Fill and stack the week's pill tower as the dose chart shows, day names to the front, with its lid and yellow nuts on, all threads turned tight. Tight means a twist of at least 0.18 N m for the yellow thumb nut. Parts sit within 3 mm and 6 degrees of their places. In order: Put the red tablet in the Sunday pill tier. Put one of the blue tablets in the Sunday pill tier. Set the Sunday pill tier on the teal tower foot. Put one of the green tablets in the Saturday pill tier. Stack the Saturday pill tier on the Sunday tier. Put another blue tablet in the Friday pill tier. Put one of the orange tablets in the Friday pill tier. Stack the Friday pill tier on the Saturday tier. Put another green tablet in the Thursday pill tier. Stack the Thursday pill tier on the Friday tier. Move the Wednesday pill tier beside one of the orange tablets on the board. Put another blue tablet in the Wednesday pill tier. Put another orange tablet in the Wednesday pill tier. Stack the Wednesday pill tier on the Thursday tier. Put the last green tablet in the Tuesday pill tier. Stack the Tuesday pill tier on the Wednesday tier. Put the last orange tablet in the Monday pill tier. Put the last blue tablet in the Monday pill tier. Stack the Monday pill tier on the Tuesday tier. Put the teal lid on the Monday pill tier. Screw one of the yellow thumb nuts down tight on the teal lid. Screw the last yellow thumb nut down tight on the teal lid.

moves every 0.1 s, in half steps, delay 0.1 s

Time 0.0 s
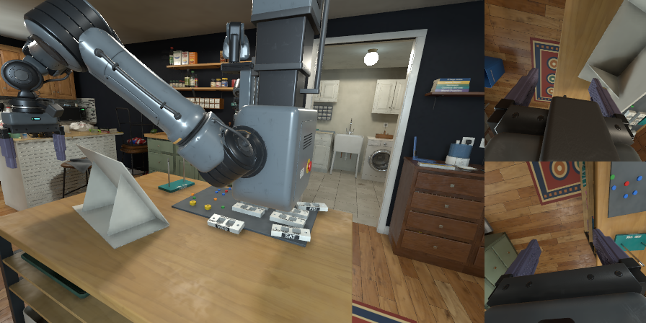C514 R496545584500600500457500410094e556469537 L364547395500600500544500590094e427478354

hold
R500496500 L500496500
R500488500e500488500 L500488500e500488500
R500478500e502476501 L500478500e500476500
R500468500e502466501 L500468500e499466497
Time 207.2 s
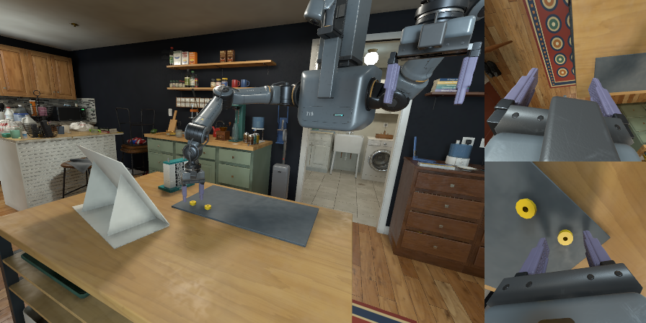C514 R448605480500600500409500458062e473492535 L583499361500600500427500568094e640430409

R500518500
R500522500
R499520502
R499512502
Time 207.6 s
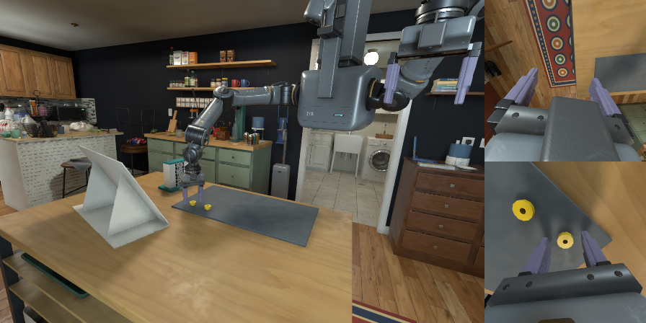C514 R448609480500600500409500458046e474495534 L583499361500600500427500568094e640430409

hold
hold
hold
hold
hold
R500500500500500500470
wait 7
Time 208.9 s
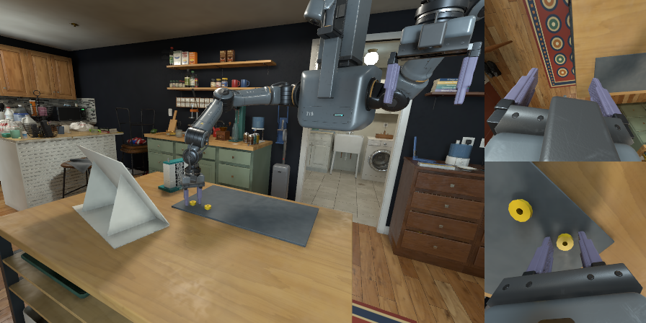C514 R448610480500600500409500458046e474495534 L583499361500600500427500568094e640430409

hold
hold
hold
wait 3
R500488500
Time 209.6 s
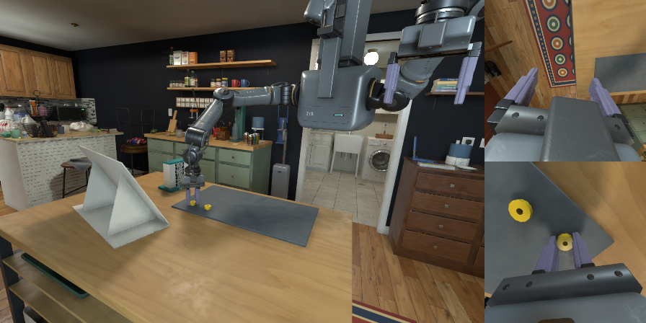C514 R448610480500600500409500458028e474495534 L583499361500600500427500568094e640430409

R499472502
R490454520
R483444543
R474442563e483466572
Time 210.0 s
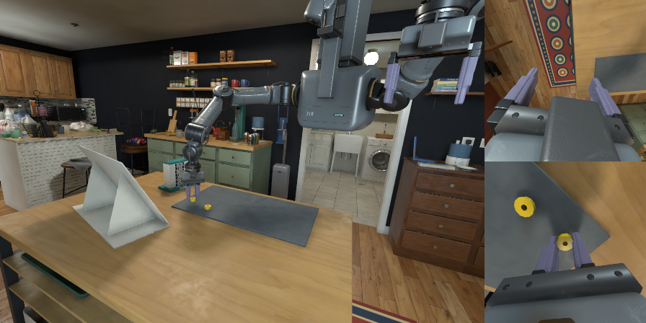C514 R447603483500600500409500458028e472489541 L583499361500600500427500568094e640430409

R469444574e484470579
R467446582
R466448584
R465448581
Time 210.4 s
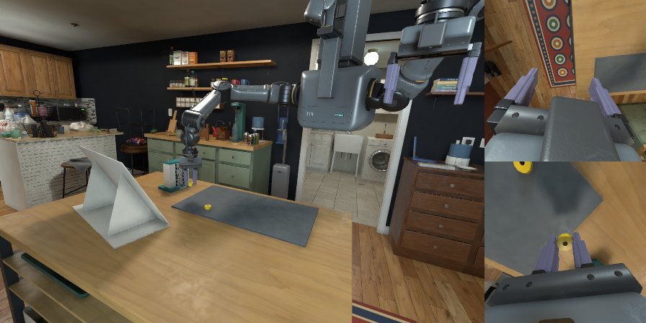C514 R440590500500600500409500458028e470482559 L583499361500600500427500568094e640430409

R467448582
R466448584e508492575
R464448583
R465448581
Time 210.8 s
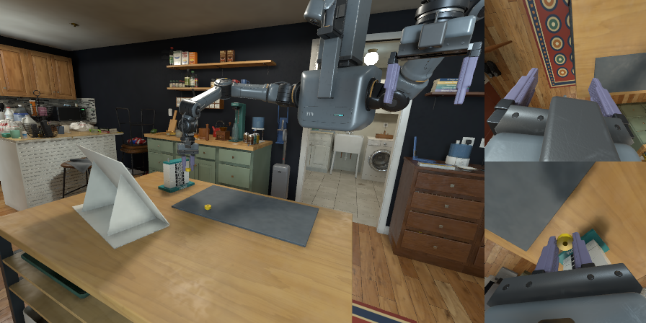C514 R433578518500600500409500458028e472479576 L583499361500600500427500568094e640430409

R465448581
R467448582
R467450582e515486543
R468454575
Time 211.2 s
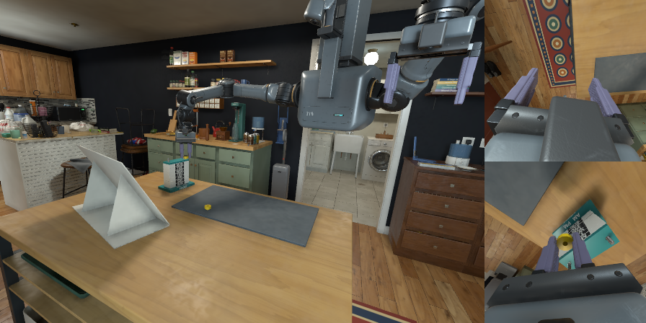C514 R425567537500600500409500458028e475476588 L583499361500600500427500568094e640430409

R472460566
R481478549
R488494525
R495500511
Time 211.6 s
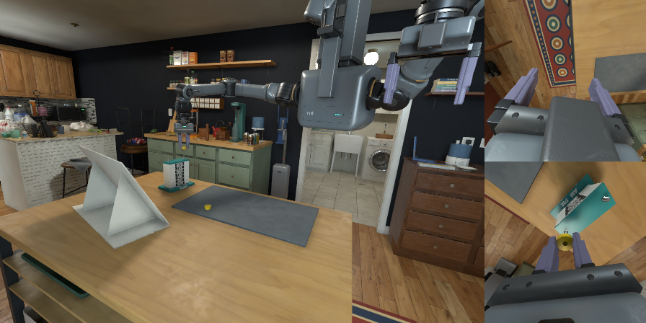C514 R420560549500600500409500458028e477476592 L583499361500600500427500568094e640430409

hold
hold
hold
R500508500
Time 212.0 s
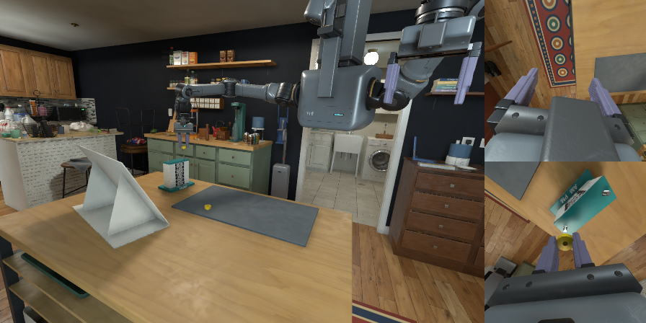C514 R420560550500600500409500458028e477476592 L583499361500600500427500568094e640430409

R500516500
R500528500
R500534500
R500530500
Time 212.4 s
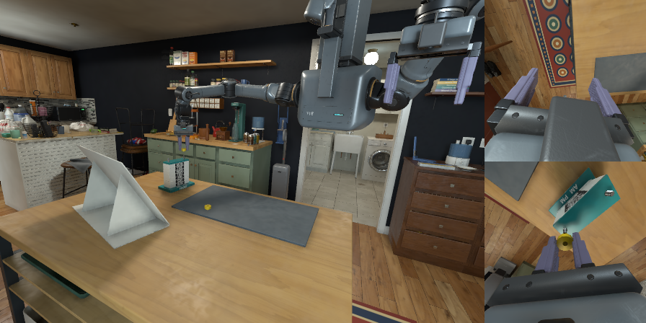C514 R420566550500600500409500458028e477477592 L583499361500600500427500568094e640430409

R500520500
R500510500
hold
hold
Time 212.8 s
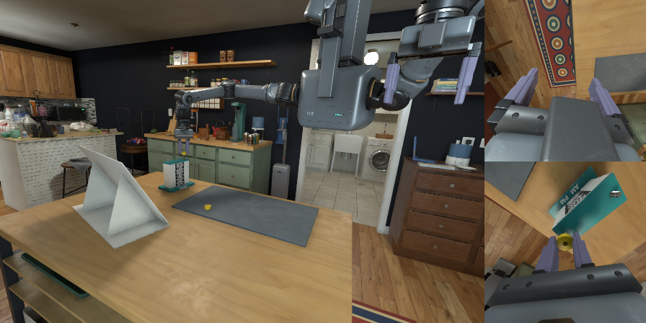C514 R420568550500600500409500458028e477478591 L583499361500600500427500568094e640430409

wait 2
R499500502
R499502502
R500504500
R500506500
R500506500
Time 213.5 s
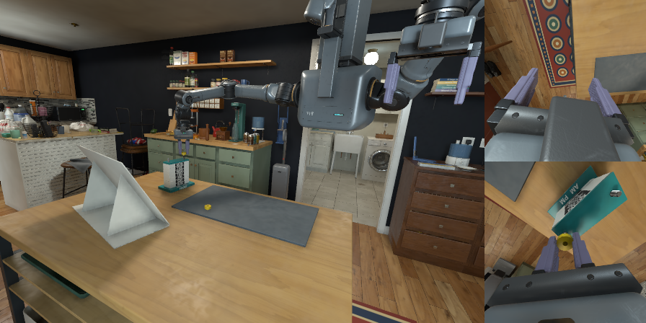C514 R420569550500600500409500458028e477478591 L583499361500600500427500568094e640430409

R500508500
R500510500
R500510500
R500510500
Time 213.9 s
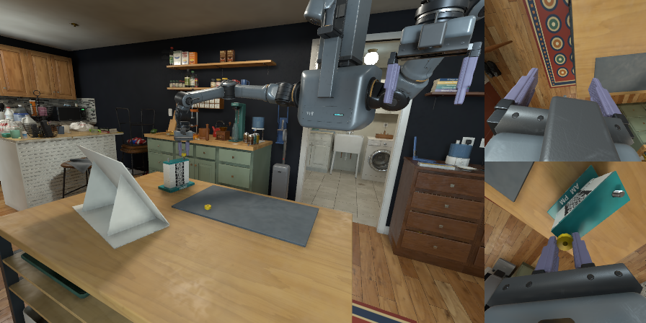C514 R420571550500600500409500458028e476479591 L583499361500600500427500568094e640430409

R500510500
R500508500
R500506500
R500504500
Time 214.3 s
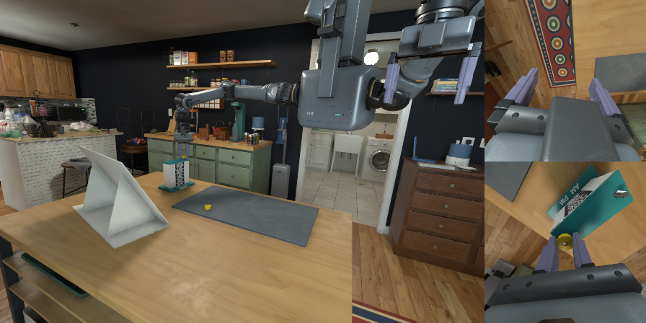C514 R420573550500600500409500458028e476479591 L583499361500600500427500568094e640430409

R500504500
R500500500
hold
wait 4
R500500500500504500500
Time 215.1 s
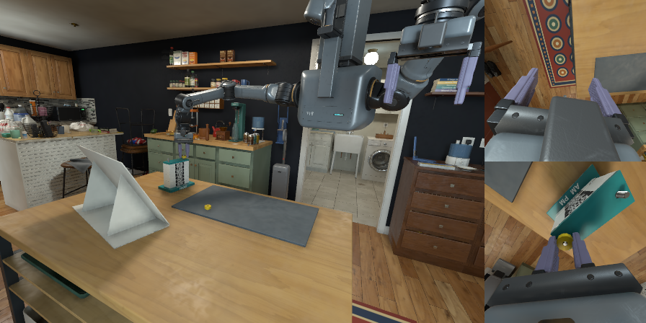C514 R420573550500600500409500458028e476479590 L583499361500600500427500568094e640430409

R500500500500512500500
R500500500500526500500
R500500500500540500500
R500500500500556500500
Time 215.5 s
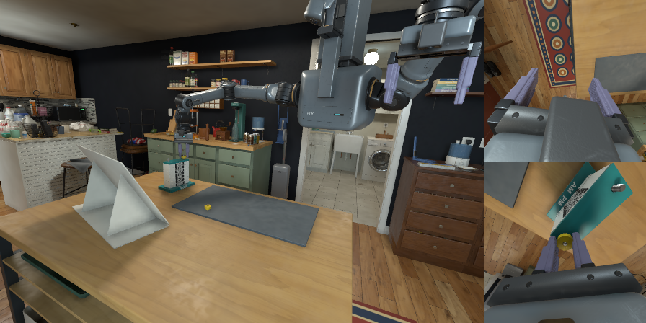C514 R420573550500600500403500476028e476480591 L583499361500600500427500568094e640430409

R500500500500572500500
R500500500500588500500
R500500500500598500500
R498500499500602500500
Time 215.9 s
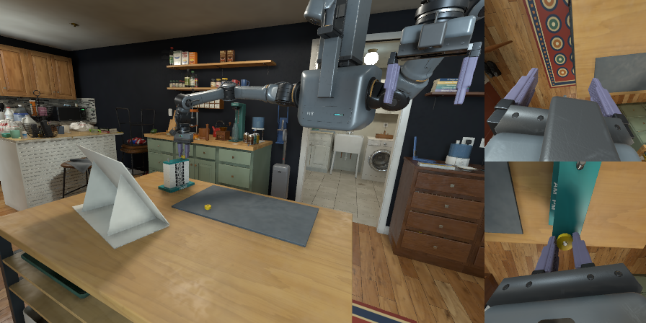C514 R420573550500600500408500539028e476481591 L583499361500600500427500568094e640430409

R498500499500602500500
R497500501499602502500e502500505
R497500501499604502500
R497500501500604500500
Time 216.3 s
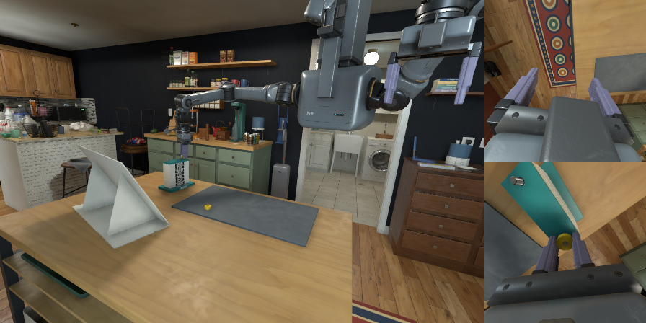C514 R420573550500600500462500593028e476482591 L583499361500600500427500568094e640430409

R497500501499602502500
R497500501499602502500
R497500501500604500500
R497500501500604500500e497498501
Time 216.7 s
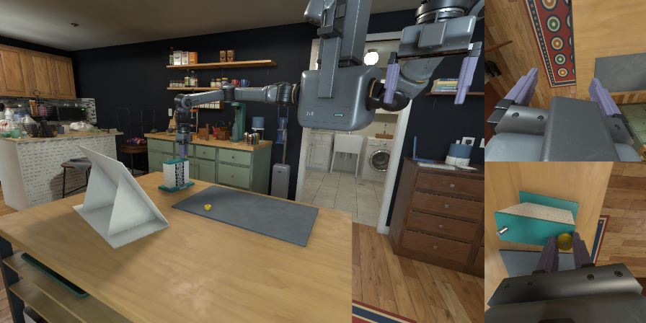C514 R420573550501600500539500592028e476484591 L583499361500600500427500568094e640430409

R497500501499602502500
R497500501502602501500
R498500504502604501500
R499500502499604502500
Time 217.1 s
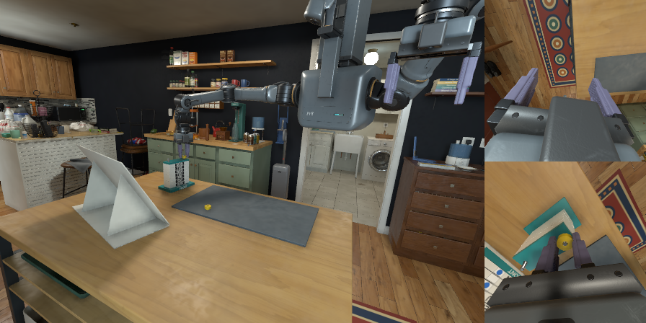C514 R420573550501600500593499538028e476484591 L583499361500600500427500568094e640430409

R499500502499602502500
R499500502502602501500
R499500502502604501500
R499500502499604502500e502498505
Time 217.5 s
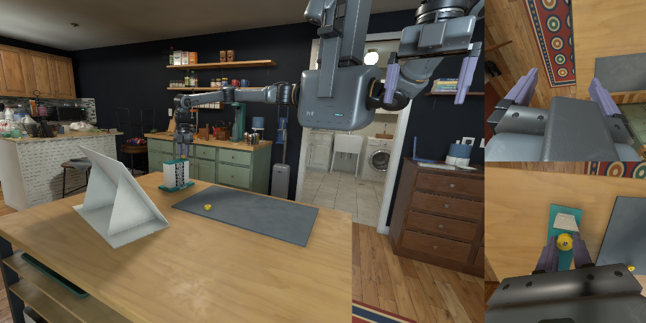C514 R420573550501600500592499461028e476486591 L583499361500600500427500568094e640430409

R499500502499602502500
R499500502502602501500
R499500502502602501500
R499500502500602500500
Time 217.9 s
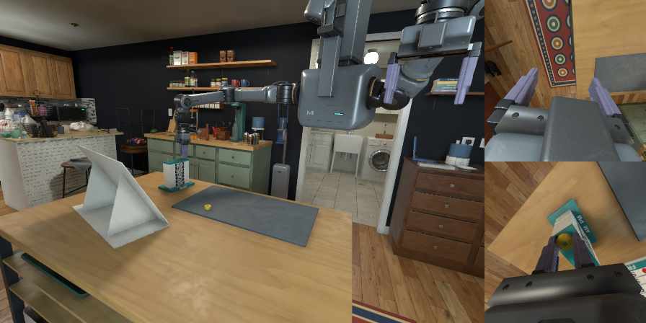C514 R420573550500600500538500407028e476486591 L583499361500600500427500568094e640430409

R501500503500600500500
R501500503502588501500
R499500502500568500500
R500500500500538500500
